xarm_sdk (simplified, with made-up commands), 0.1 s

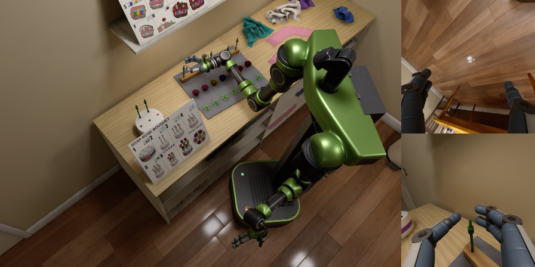R 523 -603 996, 96 -26 -10, -26 -97 0, 25, tips 0 -22 145, 12 20 147, -12 20 146. L 281 427 804, 33 34 -88, -94 6 -33, 126, tips 0 75 145, 12 -74 147, -12 -74 147. Base. Camera 546 596 2367, -4 -46 -88, -100 8 1
right.set_servo_cartesian([522.8, -603.0, 996.0, -179.8, -84.3, -15.3])
right.set_gripper_position(167)
right.move_thumb(0.0, -21.6, 145.4)
right.move_index(11.5, 20.4, 146.7)
right.move_middle(-11.5, 20.2, 146.3)
left.set_servo_cartesian([281.5, 426.6, 804.4, -159.3, 20.2, -86.3])
left.set_gripper_position(850)
left.move_thumb(0.0, 75.2, 145.4)
left.move_index(11.5, -74.1, 146.5)
left.move_middle(-11.5, -74.1, 146.5)
base.move(0.0, 0.0, 0.0)

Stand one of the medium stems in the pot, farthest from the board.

right.set_servo_cartesian([523.0, -603.1, 983.9, -179.8, -84.3, -15.4])
right.set_gripper_position(171)
right.move_thumb(0.0, -22.6, 145.4)
right.move_index(11.5, 21.1, 146.7)
right.move_middle(-11.5, 20.3, 146.2)
left.set_servo_cartesian([281.4, 426.5, 804.4, -159.2, 20.1, -86.3])
base.move(-0.1, -0.3, 0.0)
